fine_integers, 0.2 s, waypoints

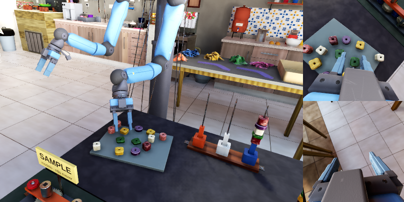R 652 -215 188, 58 0 -82, 0 -100 0, 94. L 587 374 79, 35 54 -77, 84 -55 -1, 46. Base. Camera 1034 890 536, -69 -58 -43, -66 75 6
65159,-21526,18796,-29921,33,-9486,9400,58714,37437,7929,-23598,-12667,-8492,4644,0,0,0

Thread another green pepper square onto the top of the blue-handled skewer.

65123,-21506,18824,-29911,30,-9491,9400,59605,36691,7691,-23496,-12829,-8521,4644,-1,-4,2
